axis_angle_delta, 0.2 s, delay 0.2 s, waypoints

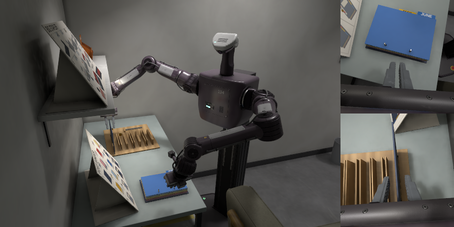R 461 -581 149, 21 46 -86, 91 -41 0, 28. L 532 81 120, -15 -50 -85, -96 29 0, 7. Base. Camera 1115 687 834, -63 -67 -40, -73 68 0

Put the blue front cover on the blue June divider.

right position: 0.1 0.0 0.0; rotation: 0.78 0.03 -0.62 0.6; gripper: 0.0
left position: 0.0 0.0 0.0; rotation: -0.72 0.26 0.65 0.8; gripper: 0.9
base: 0.0 0.0 0.0
